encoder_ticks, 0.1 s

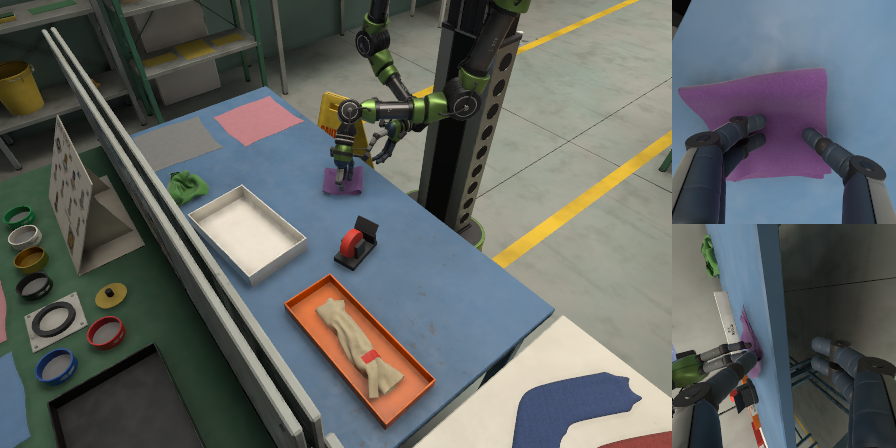R joints -94 -21 78 -96 -98 -58, 299 -51 7, 86 0 -50, -50 0 -86, 59, tips 0 -38 145, 12 38 146, -12 37 147. L joints -35 7 84 -38 -79 -106, 487 16 19, 0 0 -100, 81 59 0, 39, tips 0 29 145, 12 -27 146, -12 -27 146. Torso joints 698. Base. Camera 1140 888 944, -40 -57 -72, -80 60 -3
984,1814,2933,952,930,1389,59,0,-38,145,12,38,146,-12,37,147,1649,2129,3007,1614,1149,845,39,0,29,145,12,-27,146,-12,-27,146,698,0,0,2048

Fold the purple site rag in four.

985,1813,2934,952,931,1389,60,0,-38,145,12,38,146,-12,38,147,1635,2084,3057,1639,1213,751,41,0,29,146,12,-28,147,-12,-30,147,697,0,0,2048
